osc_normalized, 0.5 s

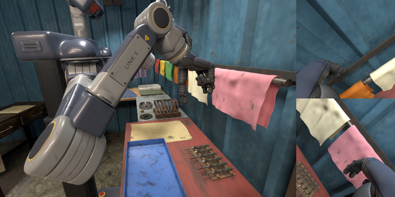R 430 -315 1169, 17 -4 -98, 91 38 15, 79, tips 15 1 124, 24 95 126, 6 96 125, -10 40 66, -21 39 60. L 521 115 1323, 0 0 -100, -100 0 0, 96, tips 15 12 123, 21 -106 124, 4 -106 125, -13 -107 122, -28 -104 102. Base. Camera 243 -713 1290, 9 95 -29, 99 -11 -5

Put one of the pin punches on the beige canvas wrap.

[0.006, 0.247, -0.440, -0.055, -0.085, 0.443, -0.37, 0.000, 0.027, 0.000, 0.000, -0.031, 0.000, 0.000, -0.030, 0.000, 0.000, 0.000, 0.000, 0.000, 0.000, 0.000, -0.002, 0.000, 0.001, 0.000, 0.000, 0.000, -1.00, 0.000, 0.000, 0.000, 0.000, 0.000, 0.000, 0.000, 0.000, 0.000, 0.000, 0.000, 0.000, 0.000, 0.000, 0.000, 0.000, 0.000, 0.000]
